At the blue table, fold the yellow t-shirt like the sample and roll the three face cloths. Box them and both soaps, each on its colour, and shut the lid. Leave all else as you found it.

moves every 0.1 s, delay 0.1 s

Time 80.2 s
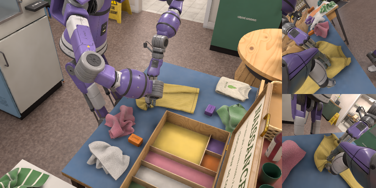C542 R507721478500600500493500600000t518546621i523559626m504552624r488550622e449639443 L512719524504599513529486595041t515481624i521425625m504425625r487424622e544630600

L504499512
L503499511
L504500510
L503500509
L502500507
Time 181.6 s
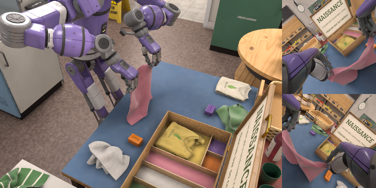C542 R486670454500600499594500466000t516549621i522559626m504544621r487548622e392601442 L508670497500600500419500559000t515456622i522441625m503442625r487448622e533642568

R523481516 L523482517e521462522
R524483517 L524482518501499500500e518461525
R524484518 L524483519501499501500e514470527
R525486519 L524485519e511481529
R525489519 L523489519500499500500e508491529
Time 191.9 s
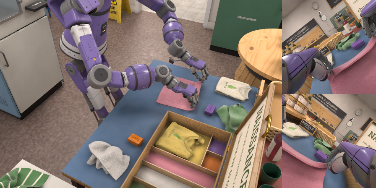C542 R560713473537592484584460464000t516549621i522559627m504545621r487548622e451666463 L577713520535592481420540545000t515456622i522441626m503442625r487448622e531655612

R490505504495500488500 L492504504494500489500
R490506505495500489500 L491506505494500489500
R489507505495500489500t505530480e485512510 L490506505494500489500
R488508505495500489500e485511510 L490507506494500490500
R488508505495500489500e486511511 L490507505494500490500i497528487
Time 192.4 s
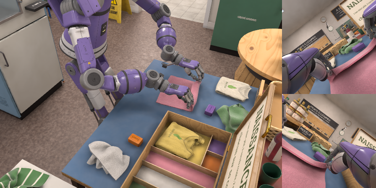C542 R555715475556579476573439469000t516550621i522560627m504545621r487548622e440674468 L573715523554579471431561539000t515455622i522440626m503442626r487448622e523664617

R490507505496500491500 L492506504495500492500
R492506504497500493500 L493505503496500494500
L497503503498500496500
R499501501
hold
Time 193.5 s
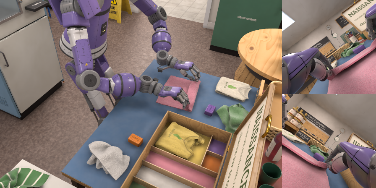C542 R552717476564572473567431472000t515551620i522559627m504545621r487548622e437676470 L571717524561572466437569535000t514455622i522441626m503442626r487448622e520667617

R510494494503500507500 L512495495504500506500
R510495494503500507500 L512496495504500506500
R510497494503500507500 L512497494504500506500e511490494
R510498494503500507500 L511498494504500507500e511489493
R512499493503500507500 L513499494504500507500e511490491
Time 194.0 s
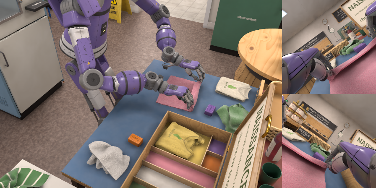C542 R557714473554581477575441469000t515551620i522559627m504545621r487548622e444672467 L577715521552581472429559540000t514456622i522441626m503442625r487448622e526662614

R512501494503500507500 L513501494504500507500
R511503494503500508500 L512503494504500507500
R510503495503500507500 L510503494504500507500
R506506497502500505500 L507505496503500505500
R502508500501500503500 L504506498
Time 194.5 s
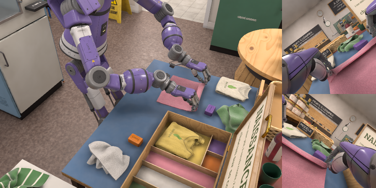C542 R562716471543588481581453466000t515552620i522559627m504545621r487548622e451669465 L583716518541588477423547543000t514456622i522441626m503442625r487448622e530658609

R500508500 L501508500
R500507500 L500507499
hold
Rt505527482
R500501500 L501500501
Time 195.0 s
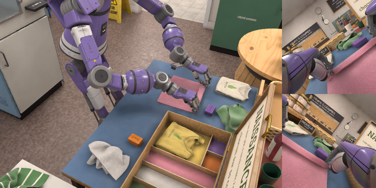C542 R562719471542589481582454466000t515553619i522559627m504545621r487548622e452669466 L583719518540589478422546543000t514456622i522441626m503442626r487448622e529659608

hold
Ri497470485m501496498
hold
R499500500500500499500 L499500500
R498500501499500497500 L498500501499500498500
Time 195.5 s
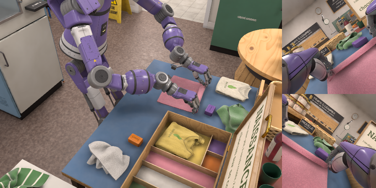C542 R562719471542589482582454466000t516554619i522559627m505545621r487548622e452669467 L583719518540589478422546543000t514456622i522441626m503442626r487448622e529659608

R497500501498500494500 L497499502497500495500
R496500502497500492500 L496499502495500492500
R495499502496500491500 L495500502495500491500
R495499503495500490500 L495500503494500490500
R495499502495501489500e490509510 L495499503494500490500
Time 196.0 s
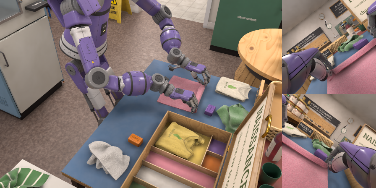C542 R561719471552582478576443468000t516554619i522559627m505544620r487548622e446674470 L582719519550582473428557540000t514456622i522441626m503442625r487448622e525664610

R495500502495501489500e491508509 L495500503494500490500
R495500502495500489500 L495500503494500490500
R495501502495500490500 L495501503494500490500e494507499
R496500502496500491500 L496499502495500491500
R496500501497500492500 L498500502496500493500
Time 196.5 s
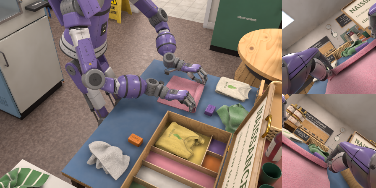C542 R559718472565570471565429473000t516554619i522559627m505544620r487548622e443677473 L580718520562570465439571534000t514455622i522441626m503442625r487448622e521667611

R497500501498500495500 L498501501498500496500
L499500501499500498500
hold
hold
hold
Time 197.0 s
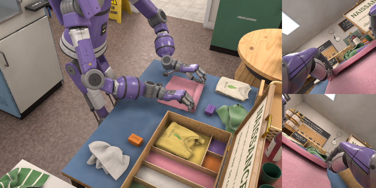C542 R558718473570564470559424475000t516554619i522559627m505544620r487548622e442678475 L579718521567564463444577531000t514455622i522440626m503442626r487448622e520669610

R500502500 L500502500501500501500
R500503500501500501500 L499503500501500502500
R500504500501500503500 L500502500501500502500
R500502500501500504500t504524484 L500502500502500503500
R500501500502500504500t503515490i497476489m500501500r500502500 L500501500502500504500t505474486i498522490m501511495r500499500
R500499499502500504500t500498500i498487495m499507503r500506500 L500499500502500504500t502493497i499510496m501505498r500495500
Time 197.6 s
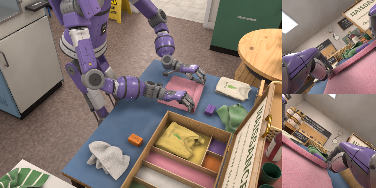C542 R558719473568567470562426474000t516554619i522559627m505544620r487548622e442678475 L579719521565567464441574533000t514455622i522440626m503442625r487448622e520668611

R500499499502500504500t499482505i498499498m499513504r500511500 L500498500502500503500t500508502i498501499m501500500r500492500
R500498499501500503500t499482506i497497498m499512505r500507500 L501498500502500503500t500509502r500494500
R500498500501500503500t499474507i497500498m500516505r500508500 L501499501502500503500t501512502i498497500m500497499r500494500
R500498500502500504500t499484503i499500499m500507502r500503500 L501498501502500504500t501507501i499498500m500498499r500498500
R500498499502500504500i500505500m500506500r500505500 L501497501502500504500t500506500i500496500m500495500r500496500
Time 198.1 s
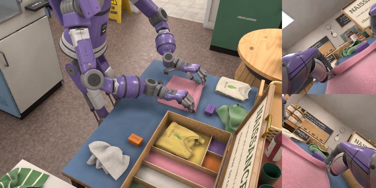C542 R558718473563573472567431472012t515533625i520559625m504559625r487560622e442677473 L579718521560573467437569536012t515467625i520440626m504440625r487439622e522667612

R500497499502500504500t500500499i501503501m500502501r500502500 L501497500502500503500t500501500i501498500m500498500r500498500
R500497499502500504500t500497500i500505501m500505501r500505500 L501497499502500504500t500503500i501495500m500496500r500495500
R500496499502500505500t500498500m500503500r500503500 L501496499503500505500t500501500i500497500r500497500
R501494500502500505500t500496500i500505500m500505500r500505500 L501494500503500505500t500504500i500495500m500495500r500495500
R501492500503500506500t500499500i500502500m500502500r500502500 L501492500503500505500t500502500i500498500m500498500r500498500
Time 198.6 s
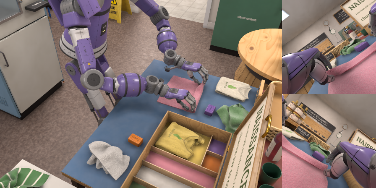C542 R557717472557578475572438469022t515528625i521565626m504565625r487566622e442675470 L579717521554579470432562538021t515471625i521435625m504435625r487434622e524664613

R501491500503500506500t500496500i500504500m500505500r500504500 L501491500503500506500t500505500i500496500m500496500r500496500
R501491499503500506500t500498500i500502500m500502500r500502500 L500491499504500506500t500502500i500498500m500498500r500498500
R501491501503500506500t500495500i500505500m500505500r500505500 L500490499504500506500t500505500i500496500m500495500r500495500
R501490502502500506500t500498500i500502500m500501500r500502500 L499491498503500505500t500502500i500498500m500498500r500498500
R501490504502500506500t500495500i500505500m500505500r500505500 L498490496502500505500t500505500i500495500m500495500r500496500
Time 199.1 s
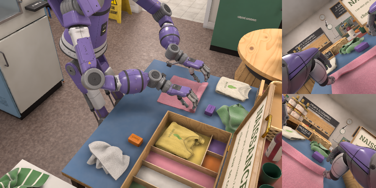C542 R558713472548585479578447466033t515523624i521571626m504571626r487572622e445671466 L579712521546585475426552542032t515477625i521429625m504429625r487428622e527660614

R501491507502500505500t500498500i500501500m500501500r500501500 L495491493503500505500t500502500i500498500m500498500r500498500
R502490509502500505500t500495500i500504500m500505500r500504500 L493490490503500505500t500505500i500496500m500496500r500495500
R502490511502499505500t500498500i500501500m500501500r500501500 L491490489503501505500t500502500i500498500m500498500r500498500e507492491
R502492510502499504500t500496500i500504500m500504500r500504500 L493492491502500504500t500504500i500496500m500497500r500497500e507493492
R501494508502500503500 L495494493502500502500m500498500r500498500
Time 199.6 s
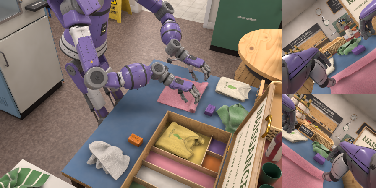C542 R558708476541589482582455465042t515519624i521575626m504575626r487575622e448669464 L576708517539590478422545544042t515481624i521425625m504425625r487424622e530657612

R500497504 L497497496501500501500
hold
L500500500
hold
R501501500t501498500i500501500m500501500r500501500 L500501500t500502500i500499500m500498500r500499500
R503504502502499501500 L502505498500501502500
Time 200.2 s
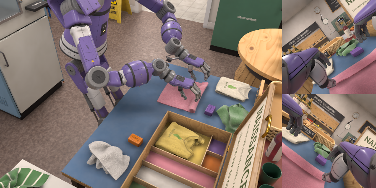C542 R558707478539591483584458465047t514516624i521578626m504578626r487578622e449669464 L575706515537591480421542544046t515484624i521422625m504423625r487422622e531656610

R505509503504498502500i500502500m500501500r500502500 L503509496499502505500t500502500i500498500m500498500r500498500
R508514504506497503500t500498500i500503500m500503500r500503500 L505514494498503507500t500503500i500497500m500498500r500497500
R510516505508497503500i500502500m500502500 L506517494498503509500m500498500
R510516505509496504500t500496500i500504500m500504500r500504500 L507517494498504510500t500504500i500497500m500496500r500496500
R508515504510496505500t500498500i500502500m500502500r500502500e511492498 L506515495498504510500t500502500m500498500r500498500
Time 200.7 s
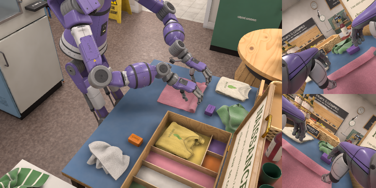C542 R562714481534594495587467465054t515513624i521581626m504581626r487582622e453668466 L577714513524594476418533547055t514488625i521418625m504418625r487418622e532656608

R505512502509497506500t500496500i500503500m500503500r501503500e510490496 L504511496500503510500t501503500i500497500m500497500r500497500
R503508500508498506500e510490495 L502509498501502511500
R502506500506498508500 L502506499503501511500
R502505499505499510500 L502505500505501510500
R502504500504500511500 L502503499506500509500
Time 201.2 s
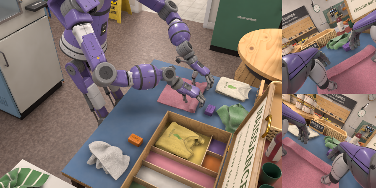C542 R563718482523597508592481465060t515509624i521584626m504584626r488585622e458664464 L578718511507597477416518551060t515491625i521416625m504416625r487415622e534653605

R501504499504500511500 L501505500507500510500
R501503499504500511500 L500504500507500510500
R501503500505500511500 L501502500506500510500
R501502500505500511500 L501501499506500510500e506488485
R500501500504500510500 L500501500506500509500
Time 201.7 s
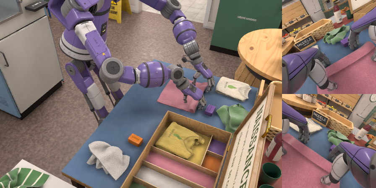C542 R563720482501599516593505464060t515509624i521584626m504584626r488585622e467658465 L577720512488599489414495551060t515491625i521415625m504415625r487415622e538646597

R497500501 L497500501
R494500503500500501500 L494500503500500501500
R491500504499500497500 L492499505498500497500
R491499504498500495500 L491498505497500495500
R491497504497500493500 L491498504497500494500
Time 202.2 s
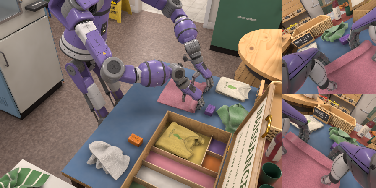C542 R560720483499599517593507464061t515509624i521584626m504585626r488585622e466658465 L575720513486598490415493552060t515491625i521415625m504415625r487415622e538645598

R491497504497500492500 L492497504496500493500
R491497505497500492500 L491497504495500493500
R492497504497500492500 L491497505495500493500e496505515
R492498505497500493500 L491498505496500493500
R491498504497500493500 L491498504496500494500
